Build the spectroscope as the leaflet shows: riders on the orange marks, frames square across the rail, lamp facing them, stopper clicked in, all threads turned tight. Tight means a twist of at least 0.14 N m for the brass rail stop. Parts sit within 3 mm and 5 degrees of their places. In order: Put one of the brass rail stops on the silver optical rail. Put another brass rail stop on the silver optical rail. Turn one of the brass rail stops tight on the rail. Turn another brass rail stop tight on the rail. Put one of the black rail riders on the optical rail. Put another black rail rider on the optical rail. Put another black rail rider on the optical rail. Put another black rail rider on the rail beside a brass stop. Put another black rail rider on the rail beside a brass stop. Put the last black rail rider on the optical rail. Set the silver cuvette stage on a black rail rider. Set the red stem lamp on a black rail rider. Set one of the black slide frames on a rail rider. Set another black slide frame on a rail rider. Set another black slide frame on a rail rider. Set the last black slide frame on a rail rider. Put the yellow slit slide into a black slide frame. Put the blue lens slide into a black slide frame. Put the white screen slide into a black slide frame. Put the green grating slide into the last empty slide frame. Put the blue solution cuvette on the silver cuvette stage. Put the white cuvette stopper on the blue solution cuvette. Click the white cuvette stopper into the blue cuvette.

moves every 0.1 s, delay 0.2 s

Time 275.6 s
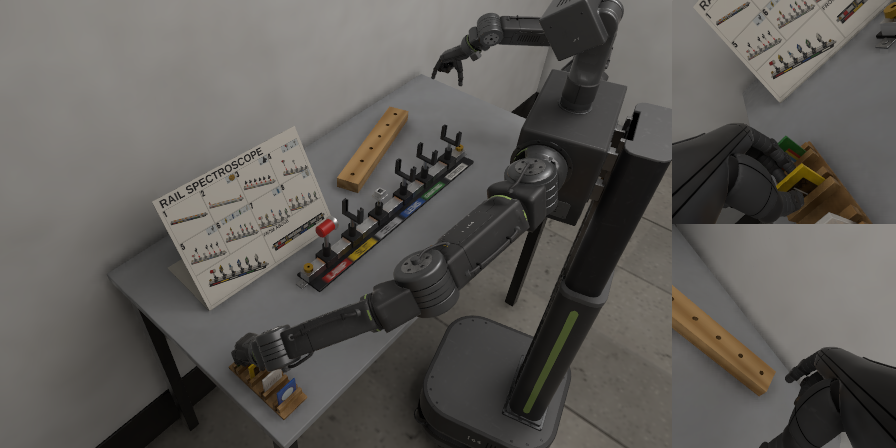C545 R585728630500600500412500547052t513496605i512583605m506536562r492534555l482533550e681688615 L458766407500600500573500431011t513472605i520448605m505449605r492466556l482467550e540693402

Lt500496500i500505500m500505500
Lt500495500i500505500m500505500
Lt499500500i500505500m500501500
L501500500t500494498i499502499m500503498r500500499l500500499
Lt501488495i498504498m499505497r500500498l500500498
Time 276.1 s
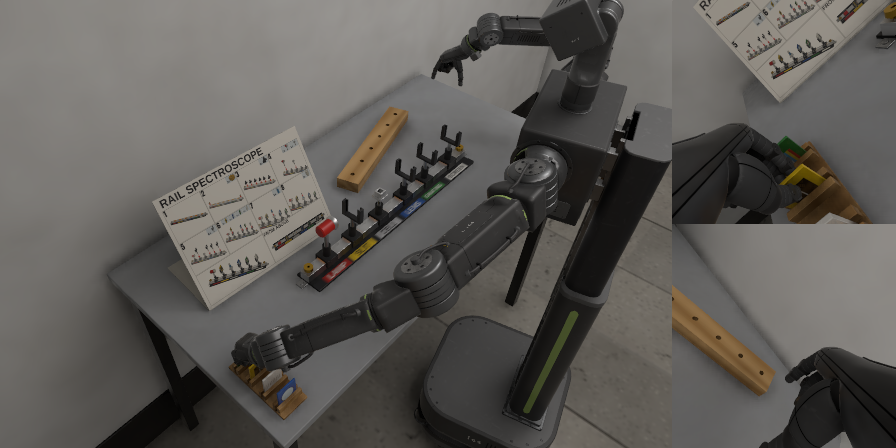C545 R585728630500600500412500547052t513496605i512583605m506536562r492534555l482533550e681688615 L458766407500600500573500431001t513468605i520454606m505455606r492466556l482467550e540693402

Lt502483493i498505497m499507496r500500497l501500498
L501497500i499506497l501499498
L501494500i499508497m500508496r500500498l501499498
L501484500r500500498l500500498
L502474501r500500498l500500498
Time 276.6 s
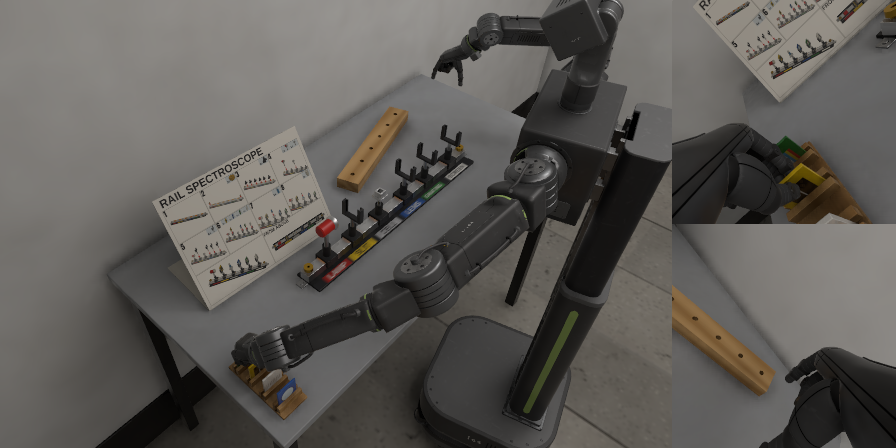C545 R585728630500600500412500547052t513496605i512583605m506536562r492534555l482533550e681688615 L458766407500600500573500431000t513467604i520455605m505455605r492466553l483467547e541693402

L506466508500503500500
L511462517500508499500i498507497r500500498l500500498
L519464534500515499500
L526467549499522498500r500500498l500499498
L531470559499526498500
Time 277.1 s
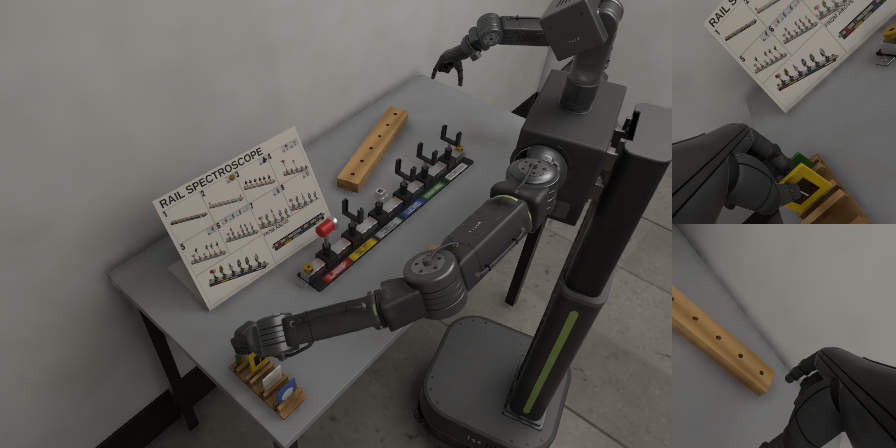C545 R585728630500600500412500547052t513496605i512583605m506536562r492534555l482533550e681688615 L460754411500600500569500428000t513467604i520455605m506455605r492467550l482467545e545688396

L533471563499528497500
L534471564499528497500r500499499l500499499
L534472564499529497500
L534471564500529496500
L534472564500529496500
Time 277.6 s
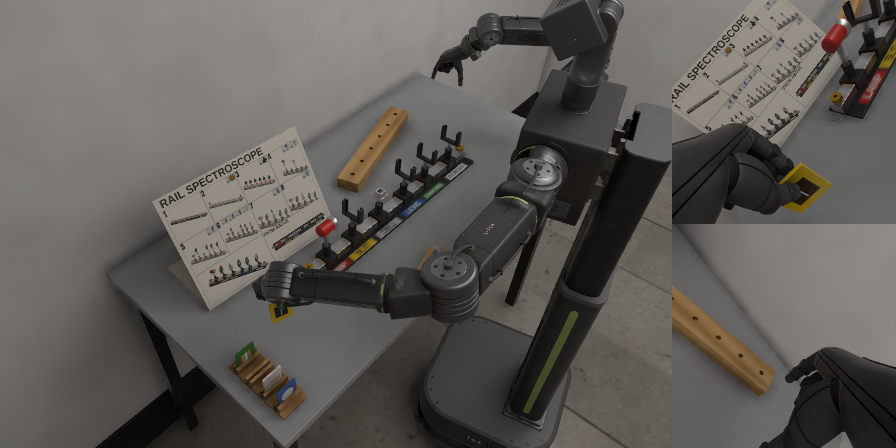C545 R585728630500600500412500547052t513496605i512583605m506536562r492534555l482533550e681688615 L473742435502600497538496407000t513467604i520455605m506455605r492466548l482465543e548685394

L534471564500529496500r499499499
L534472564500529496500
L534472563501528496500e476490526
L533473562501528495500
L532477560501527496500
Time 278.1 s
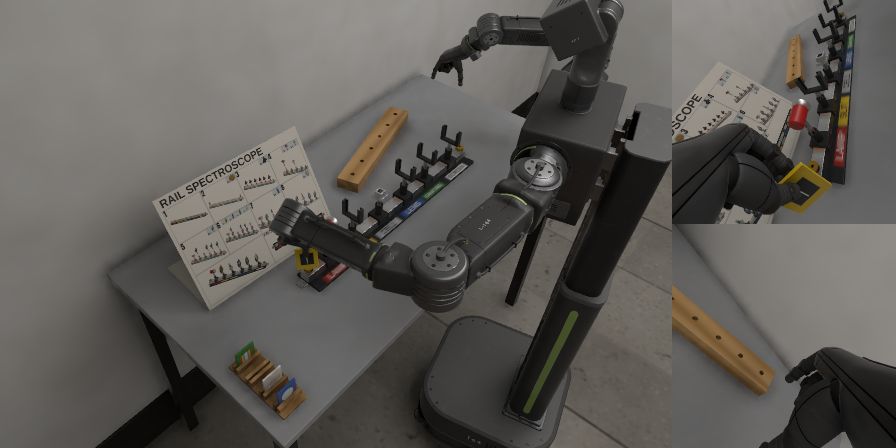C545 R585729630500600500412500547052t513496605i512583605m506536562r492534555l482533550e681688615 L486730462505600494497494400000t513467604i520455605m506455605r491465547l482465543e541683401

L531483558500526496500
L531491557501525496500
L531497558501525495500e475490543
L532503558501526495500e476487548
L530507556501525496500e477490552
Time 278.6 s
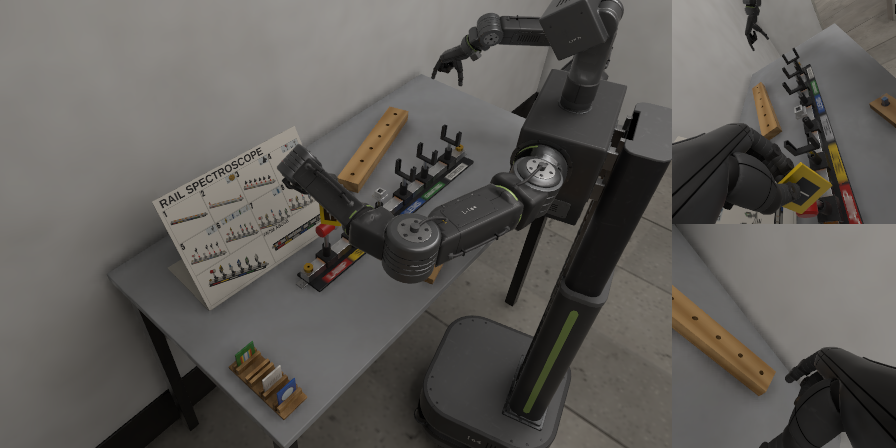C545 R585729630500600500412500547052t513496605i512583605m506536562r492534555l482533550e681688615 L499723487508599492459496409000t513467604i520455605m506455605r491465547l482465543e530680416

L524514545501520497500
L517519530501513498500
L510516515501507499500
hold
hold
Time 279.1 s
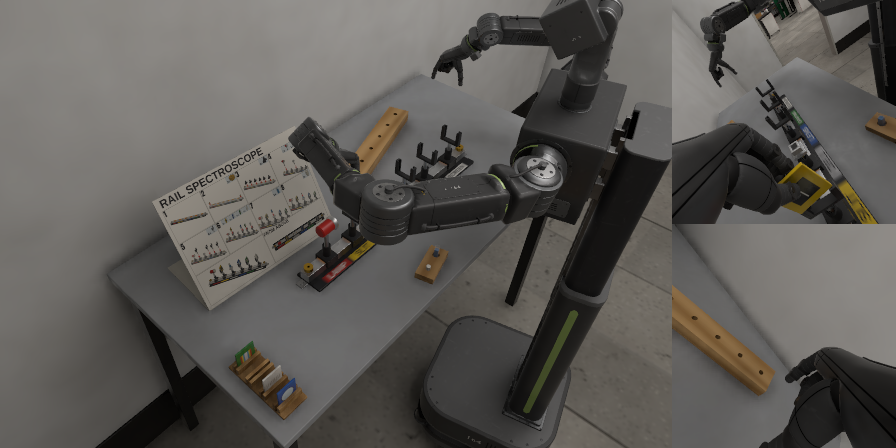C545 R585729631500600499412500547052t513496605i512583605m506536562r492534555l482533550e682688615 L509728507510599490434499425000t513467604i520455605m506455605r491465547l482465543e523679432

L501500498501500500500
hold
hold
L500500499502501498500
L499502497507502496500
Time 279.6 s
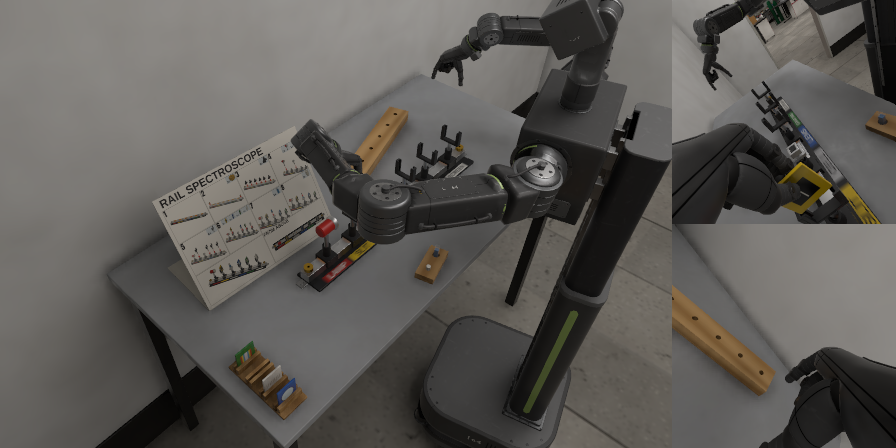C545 R585729631500600499412500547052t513496605i512583605m506536562r492534555l482533550e682688615 L510729508510599491433500426000t513467604i520455605m506455605r491465547l482465543e523679432

L499504497508502495500
L499506497506501496500
L499506498
L499505500
L499504501501500500500
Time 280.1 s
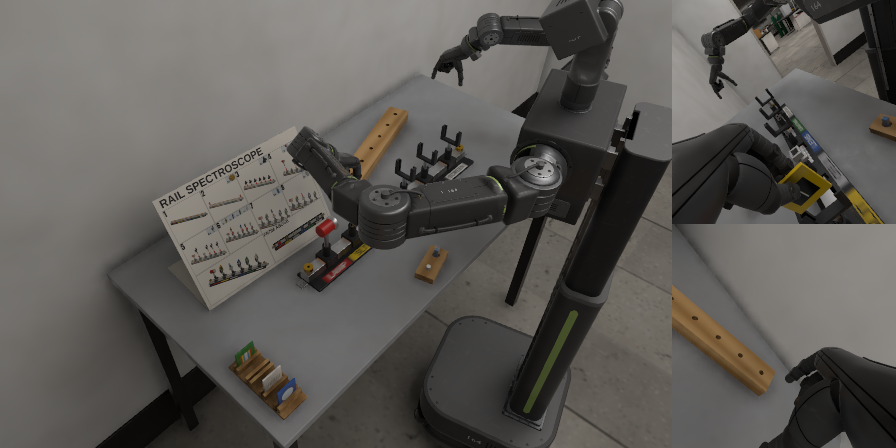C545 R585729630500600500412500547052t513496605i512583605m506536562r492534555l482533550e682688615 L510731508515599498431509428000t513467604i520455605m506455605r491465547l482465543e523682431

L501504500502500502500
L502504498503500503500
L503504497503500504500
L503504496503500504500
L503503497503500504500
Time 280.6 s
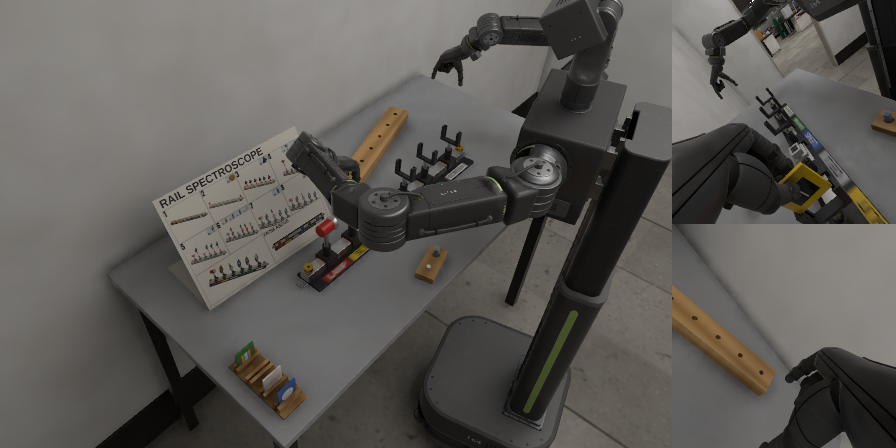C545 R585729631500600499412500547052t513496605i512583605m506536562r492534555l482533550e682688615 L510733508513599501431509428000t513467604i520455605m506455605r491465547l482465543e523683430

L503503497504500503500
L503504497504500503500
L503505497503500503500
L503505497503500504500
L503505497
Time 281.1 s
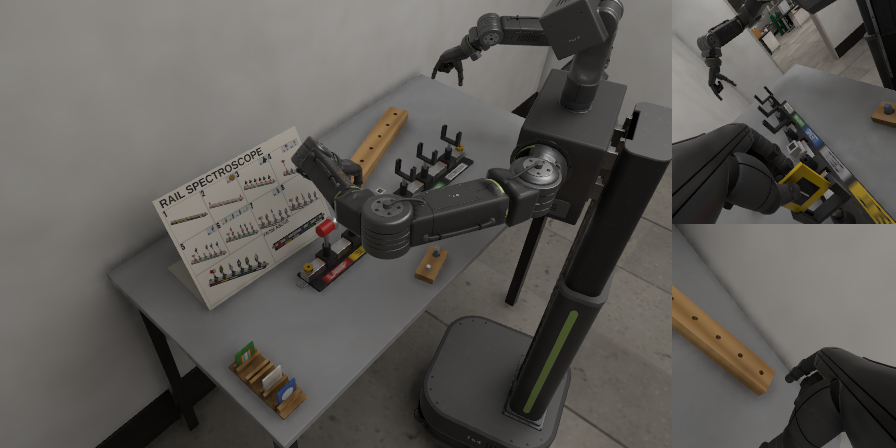C545 R585729631500600499412500547052t513496605i512583605m506536562r492534555l482533550e682688615 L510735507508600505431510428000t513467604i520455605m506455605r491465547l482465543e525684426

L502505498
L501505499
L501506499e499499501
L501506499
L501506499
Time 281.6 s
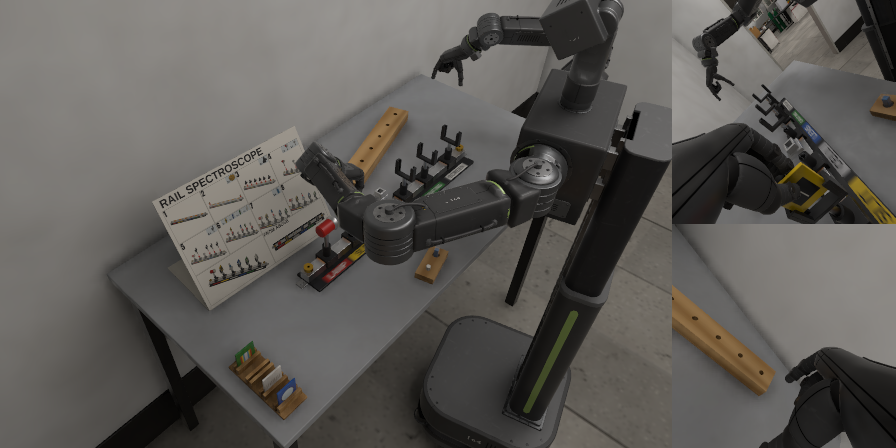C545 R585729630500600499412500547052t513496605i512583605m506536562r492534555l482533550e681688615 L511737507505600507431509429000t513467604i520455605m506455605r491465547l482465543e525685425

L501506499
L501506499
L501506499
L500506499
L500505499
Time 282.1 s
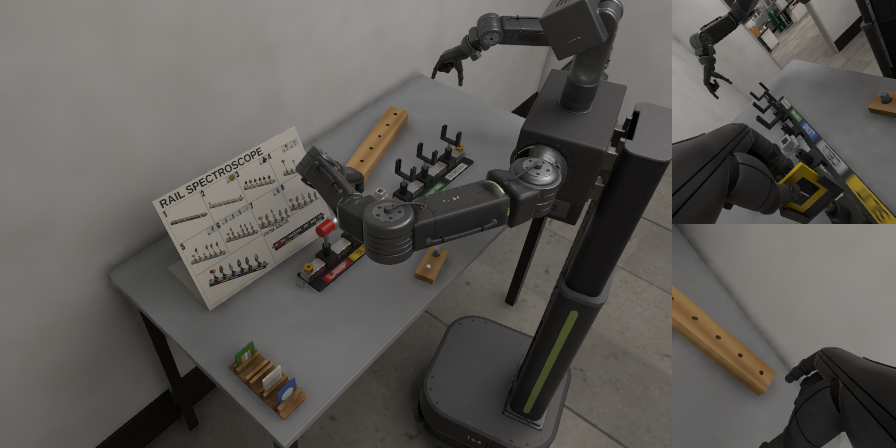C545 R585729631500600499412500547052t513496605i512583605m506536562r492534555l482533550e681688615 L511740507506600507430509429000t513467604i520455605m506455605r491465547l482465543e525685425

hold
hold
Lt501486495r500499500
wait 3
Lt501489496i499506498m499506497
Lt500496499i500502499m500503499
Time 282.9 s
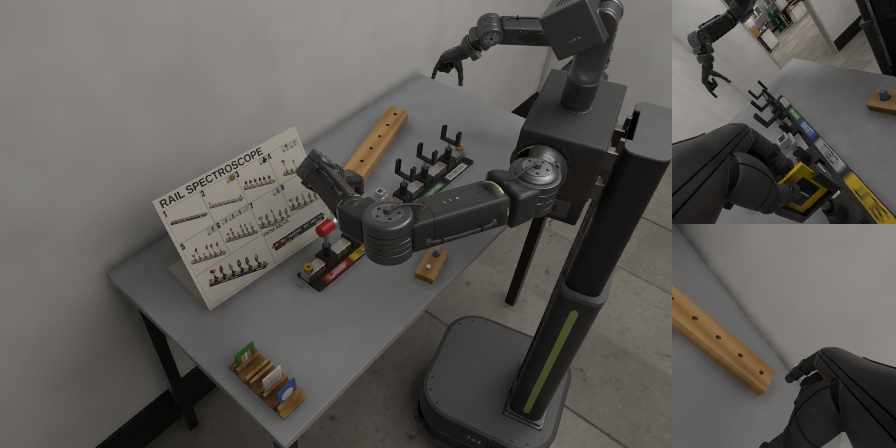C545 R585729631500600499412500547052t513496605i512583605m506536562r492534555l482533550e681688615 L511742507505600507430509429001t513468605i520454605m506455606r491464547l482465543e525686425

Lt500501500i500499500m500499500
L501498499t500501500m500499500
L501489499t500502500i500498500m500498500
L501478498t500502500i500498500m500498500
L499469492500497500500t500505500i500495500m500494500r500500501l500500501
L496469483500494500500t500506500i500494500m500493500r500502503l500501503
L490480467499487500500r500502505e515491470
L486495452498482499500r500501503l501502504e521497461
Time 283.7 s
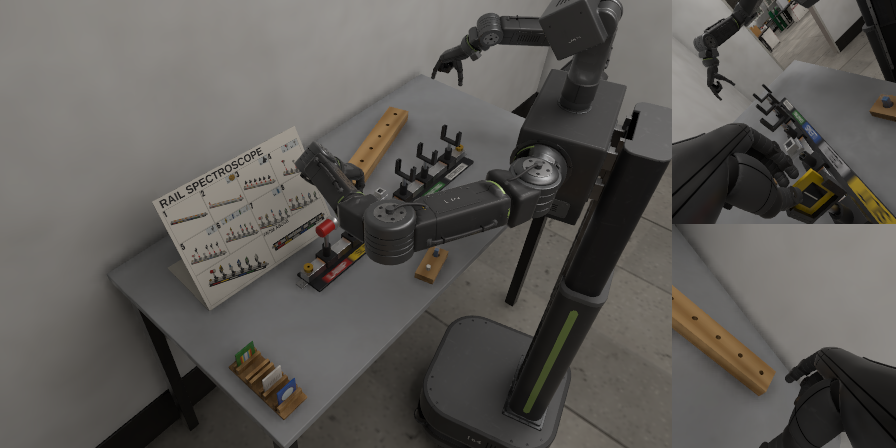C545 R585729631500600499412500547052t513496605i512583605m506536562r492534555l482533550e682688615 L510733505505600507433509427011t513473605i520449605m506449606r492465548l482465544e526683422

R501499498 L483507442498478499500r500500502l500500503e527500456
L482512439498476499500r500500502
L481514438498476500500l500500501
L481516437497475500500r500500502l500500501
L481517435497474499500r500500502
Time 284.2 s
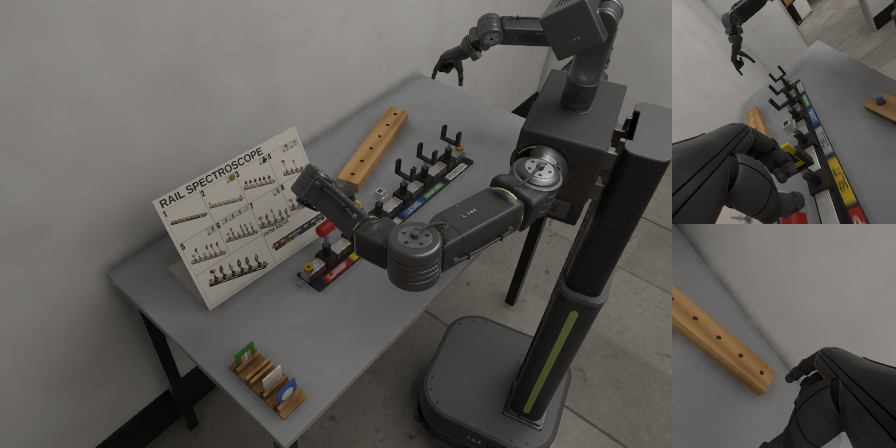C545 R585728630500600499412500547052t513496605i512583605m506536562r492534555l482533550e682688615 L503734482504600506458507409016t513475605i520446605m506446606r492466553l482466548e538683404

L480518432497473499500l500500501
L479518431498473500500
L479518430498473500500r500500501
L479518430497473500500
L479518430497472500500
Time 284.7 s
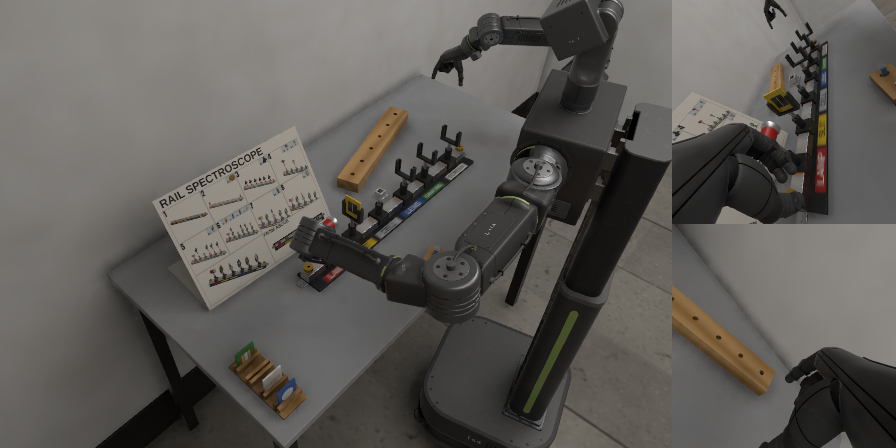C545 R585728630500600499412500547052t513496605i512583605m506536562r492534555l482533550e682688615 L494742454503600505496505400017t513475605i520446605m506446606r492466555l481466549e552686391

L479518431497472501500l501501501
L479519431498472501500
L479519431498473501500
L479518431498473501500
L479518431497472501500
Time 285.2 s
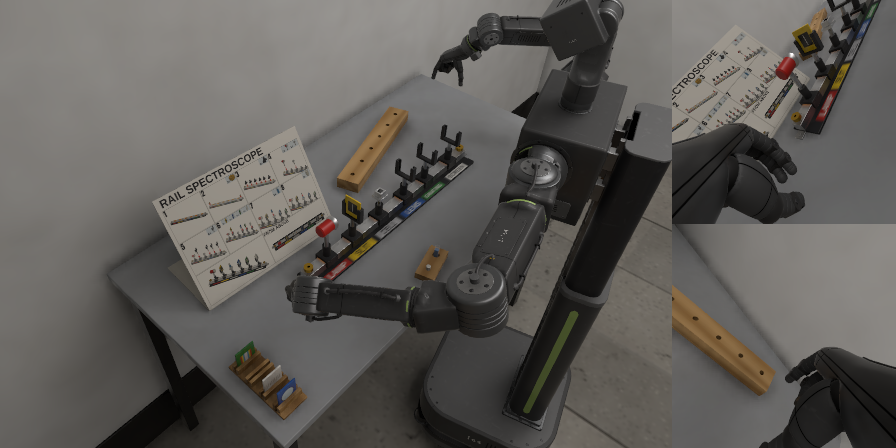C545 R585728630500600500412500547052t513496605i512583605m506536562r492534555l482533550e681688615 L485750424502600503536502407017t513475605i520446605m506446606r492466556l482467550e559686387

L479518432497472501500
L481517437498475501500
L483514446498478501500
L489509465498486501500
L495504483
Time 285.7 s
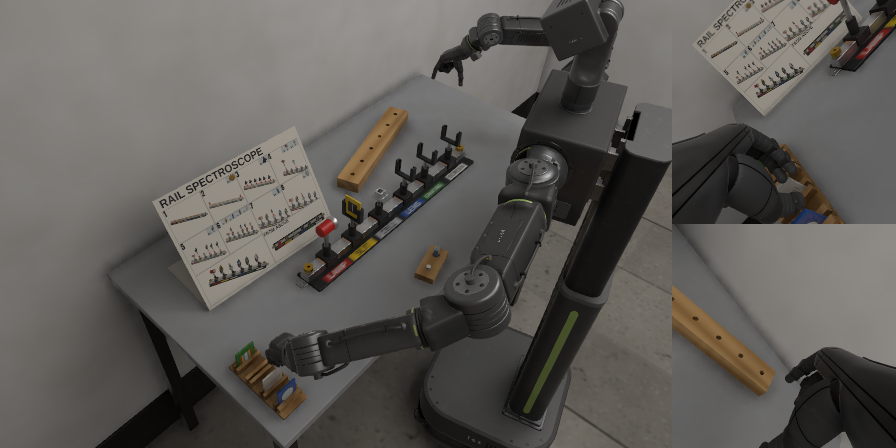C545 R585728630500600500412500547052t513496605i512583605m506536562r492534555l482533550e681688615 L476758396501600501568500427017t513475605i520446605m506446606r492466556l482467550e558687388

L499501496499498501500
hold
hold
hold
hold
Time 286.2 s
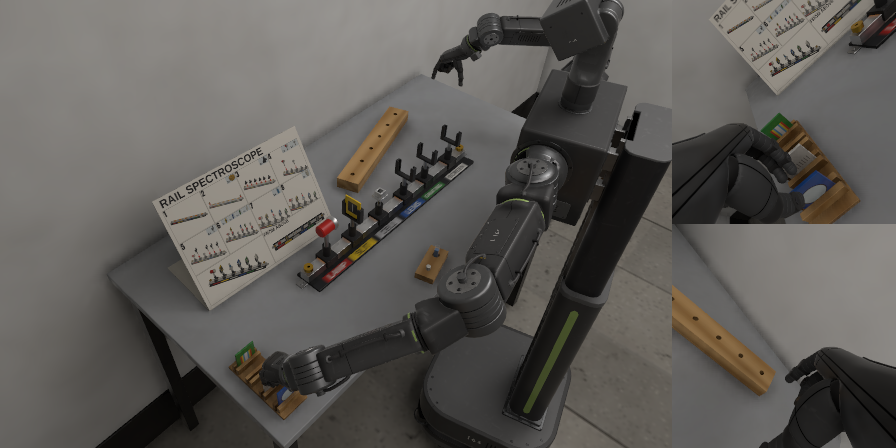C545 R585728630500600500412500547052t513496605i512583605m506536562r492534555l482533550e681688615 L475759392500600500573500432017t513475605i520446605m506446606r492466556l482467550e557687388

hold
L500499501
hold
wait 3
L501507500500499500500
L501514501
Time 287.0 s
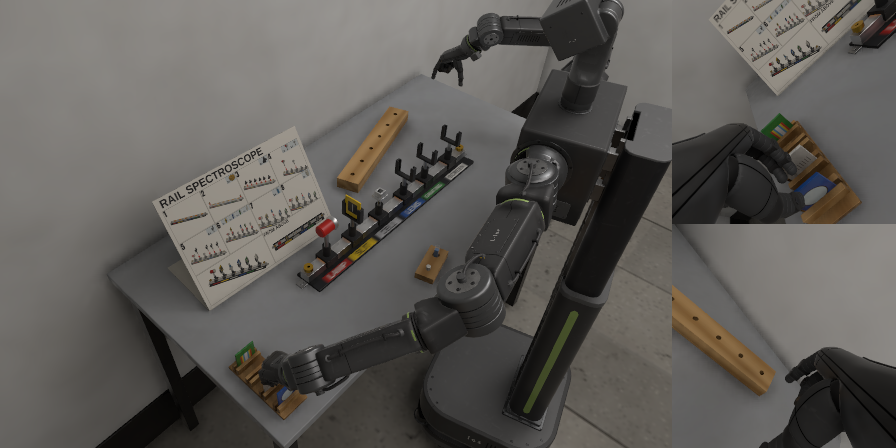C545 R585728630500600500412500547052t513496605i512583605m506536562r492534555l482533550e681688615 L474759392500600500573500432017t513475605i520446605m506446606r492466556l482467550e556687388

L501519501501499500500
L501519500
L501513500
hold
hold
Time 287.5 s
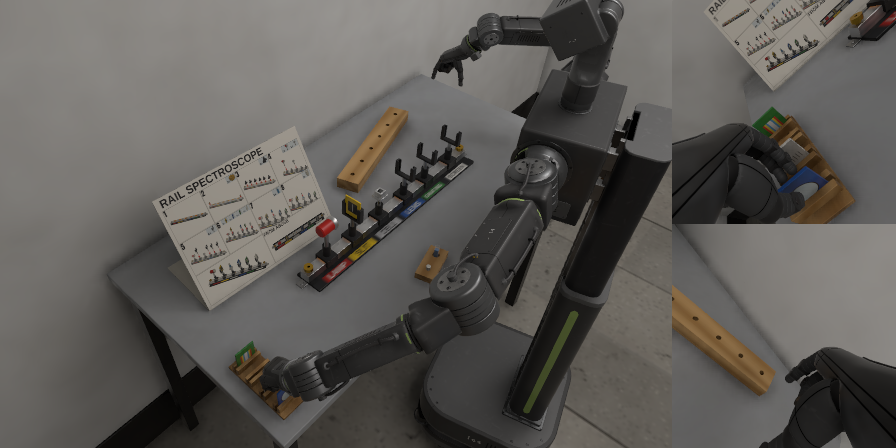C545 R585728630500600500412500547052t513496605i512583605m506536562r492534555l482533550e681688615 L474766392500600501574500432017t513475605i520446605m506446606r492466556l482467550e554689390

L502500500
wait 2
Lt500494500i500505500m499506500
hold
Li500506500m500506500
Lt500495500i500506500m500506500
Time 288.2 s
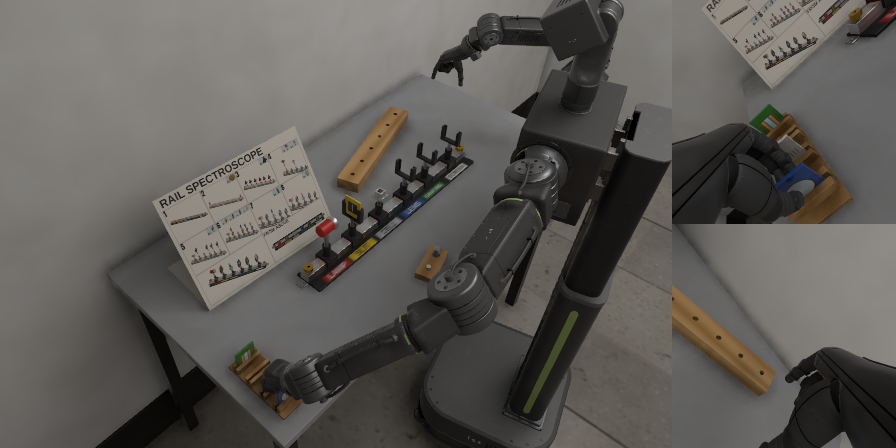C545 R585728630500600500412500547052t513496605i512583605m506536562r492534555l482533550e681688615 L474767392500600501574500432009t513472605i520450606m505450606r492466556l482467550e553689390

Lt499495500i500506500m500506500
Lt499495500i499506500m500505500
L501498500t500496498i499503499m500502498
L501496500t501489496i498504498m500504497r500500498l500500498
L501490500t502483493i498505497m499507495
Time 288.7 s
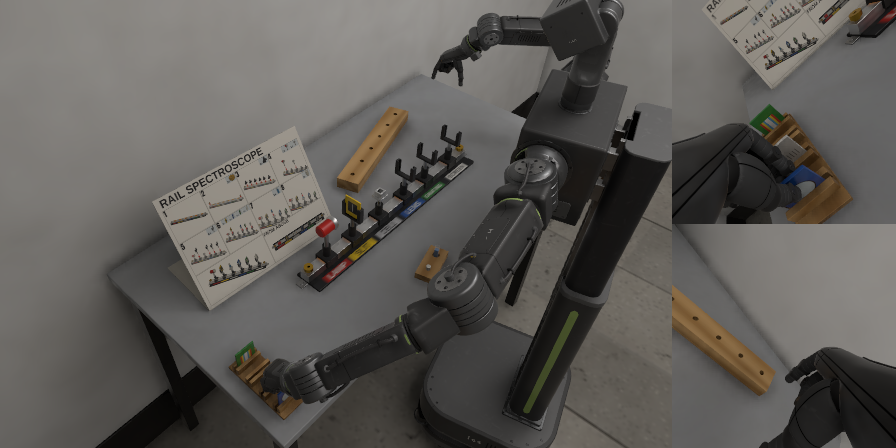C545 R585729630500600500412500547052t513496605i512583605m506536562r492534555l482533550e681688615 L474766392500600501574500432001t512469605i520456606m505455606r492466556l482467550e554689390

L501480499i499505497r500500497l501500498
L503471503t502481493i499507497m499508497l501500498
L506465510499503500500t502482493r500500498
L512466524499507500500i499506497r500500498l500500498
L519470540499512499500
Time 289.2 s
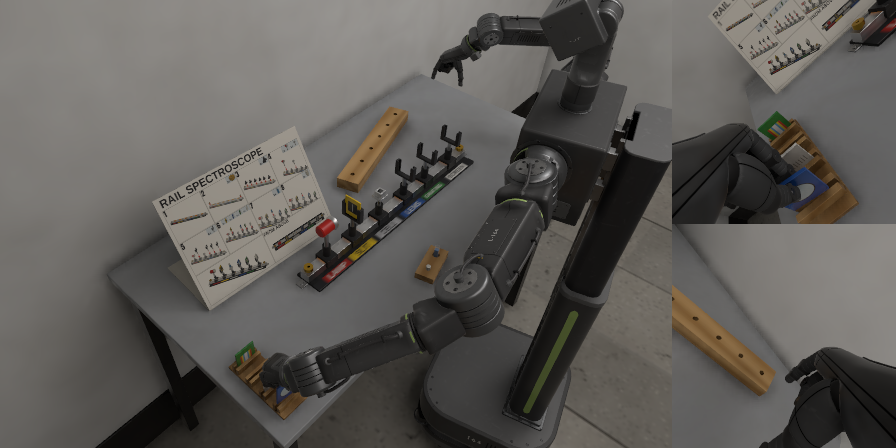C545 R585728630500600500412500547052t513496605i512583605m506536562r492534555l482533550e681688615 L475758393500600500573500432000t512469605i520458605m505456606r492466552l483467547e558687387

L526476554500515499500t503482493i498504498r500500498l500500498
L529479561500517498500
L531480564500518498500r500500498l500499498
L531480564500519498500
L531480564500519498500
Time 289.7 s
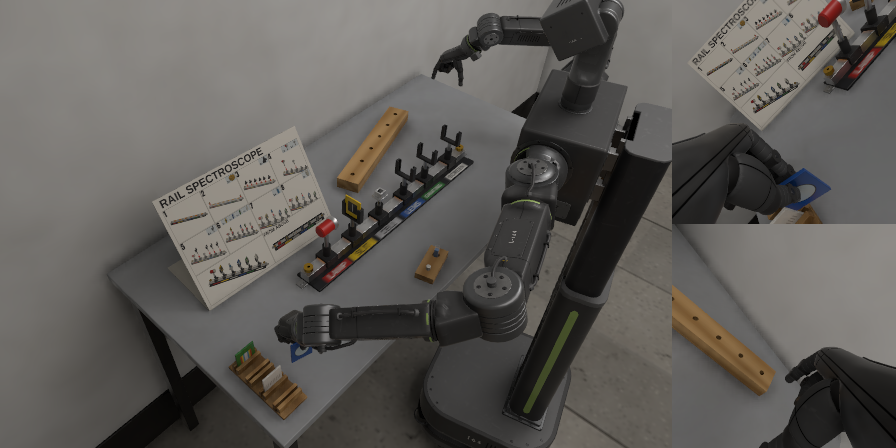C545 R585728630500600500412500547052t513496605i512583605m506536562r492534555l482533550e681688615 L484748414501600498558498418000t512469605i519458605m505456606r492466550l482467545e566684383

L531480565500519498500t504481493r500499499l500499499
L531481565500519498500
L532481565500519498500
L532481565500519497500
L532480565501519497500r500499499
